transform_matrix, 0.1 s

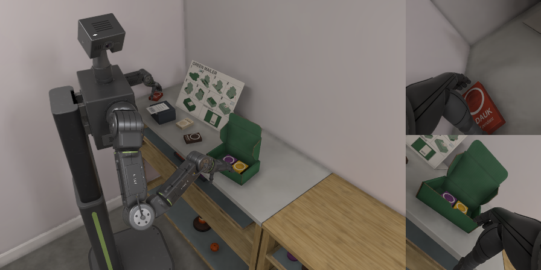R 419 -249 100, 17 4 -98, 95 25 17, 81, tips 13 -10 103, 18 89 104, 3 90 106, -10 90 102, -24 88 86. L 423 672 22, 0 -1 -100, -72 -70 0, 81, tips 12 20 98, 18 -98 99, 3 -99 100, -10 -99 97, -24 -95 80. Base. Camera -63 -1135 1053, 33 73 -59, 91 -41 0
right matrix: -0.256 0.952 0.168 0.419 0.967 0.252 0.044 -0.249 0.000 0.174 -0.985 0.100; gripper: 0.081; thumb: 0.013 -0.010 0.103; index: 0.018 0.089 0.104; middle: 0.003 0.090 0.106; ring: -0.010 0.090 0.102; little: -0.024 0.088 0.086
left matrix: 0.697 -0.718 0.005 0.423 -0.717 -0.697 -0.006 0.672 0.008 0.001 -1.000 0.022; gripper: 0.081; thumb: 0.012 0.020 0.098; index: 0.018 -0.098 0.099; middle: 0.003 -0.099 0.100; ring: -0.010 -0.099 0.097; little: -0.024 -0.095 0.080
base: 0.000 0.000 0.000

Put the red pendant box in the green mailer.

right index: 0.019 0.089 0.104
left matrix: 0.696 -0.718 0.005 0.423 -0.718 -0.696 -0.006 0.672 0.008 0.000 -1.000 0.015; thumb: 0.012 0.021 0.098; little: -0.024 -0.097 0.079
